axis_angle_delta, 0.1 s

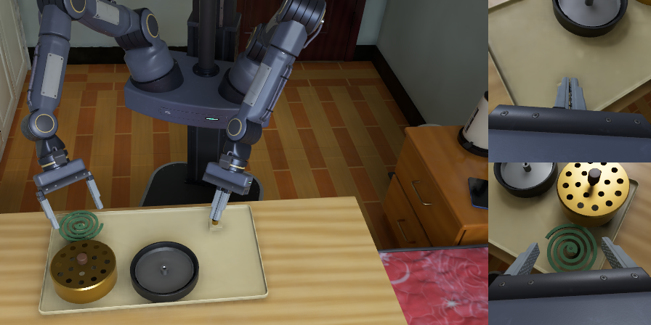R 664 -176 835, 42 46 -78, 74 -68 0, 101. L 573 142 807, 58 -19 -80, -31 -95 0, 2. Base. Camera 1510 274 1798, -76 -6 -65, -14 99 7

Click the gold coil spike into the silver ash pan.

right position: 0.0 0.0 0.0; rotation: 0.88 0.15 -0.45 0.1
left position: 0.0 0.0 0.2; rotation: -0.67 -0.47 0.57 0.1; gripper: 0.0
base: 0.0 0.0 0.0
